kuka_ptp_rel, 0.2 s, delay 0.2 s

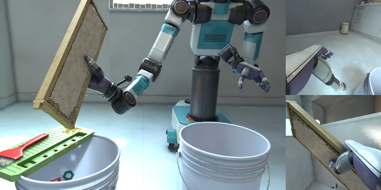R joints 42 25 6 58 60 74 67, 609 -573 632, 57 -19 80, -41 -91 8, 22, tips 17 42 119, 20 81 124, 2 77 125, -12 74 119, -28 78 107. L joints -2 12 -47 143 -66 -97 119, 383 120 497, 65 -12 -75, -18 -98 0, 93, tips 15 10 122, 21 -103 119, 4 -105 123, -13 -106 119, -28 -102 98. Torso joints 45. Camera 1421 -375 705, -97 0 -24, 0 100 2

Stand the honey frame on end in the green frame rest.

R: PTP_REL {A1 0.08, A2 -0.18, A3 -0.31, A4 -0.54, A5 -1.42, A6 1.51, A7 -1.28}
R: GRIP(6.8)
L: PTP_REL {A1 0.08, A2 -0.06, A3 0.13, A4 -0.08, A5 0.11, A6 0.00, A7 -0.01}
